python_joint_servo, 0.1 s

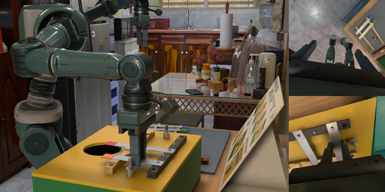R joints 111 111 -108 74 -97 89 -2, 200 -717 165, 0 0 -100, -55 -84 0, 23. L joints 110 39 -88 110 -70 98 -108, 395 133 349, 0 0 -100, 0 -100 0, 110. Torso joints 443. Base. Camera 36 -1523 498, 21 95 -22, 98 -22 -1
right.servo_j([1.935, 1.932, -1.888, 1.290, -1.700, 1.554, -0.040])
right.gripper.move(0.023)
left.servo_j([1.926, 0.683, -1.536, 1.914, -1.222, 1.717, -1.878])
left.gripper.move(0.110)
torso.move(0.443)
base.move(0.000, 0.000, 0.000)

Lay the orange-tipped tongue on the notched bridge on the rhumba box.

right.servo_j([1.934, 1.930, -1.899, 1.286, -1.695, 1.543, -0.041])
right.gripper.move(0.013)
left.servo_j([1.926, 0.682, -1.537, 1.914, -1.222, 1.717, -1.878])
